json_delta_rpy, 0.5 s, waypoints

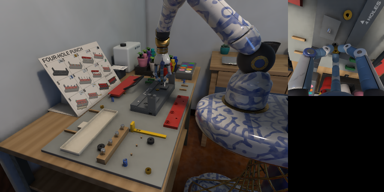R 447 -231 78, -1 0 -100, 97 -24 -1, 12, tips 0 -14 146, 12 6 146, -13 7 146. Base. Camera 203 693 453, 32 -83 -45, -94 -35 -3

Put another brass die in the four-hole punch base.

{"arm": {"position": {"x": -1.9, "y": -0.7, "z": -8.0}, "rotation": {"roll": 0.0, "pitch": -0.1, "yaw": 0.1}, "grip": 0.00, "thumb": {"thumb_x": 0.0, "thumb_y": 8.5, "thumb_z": -4.2}, "index": {"index_x": -13.0, "index_y": -7.3, "index_z": -7.7}, "middle": {"middle_x": 13.2, "middle_y": -6.9, "middle_z": -7.1}}, "base": {"forward": 0.2, "left": 0.1, "turn_left": 0.0}}
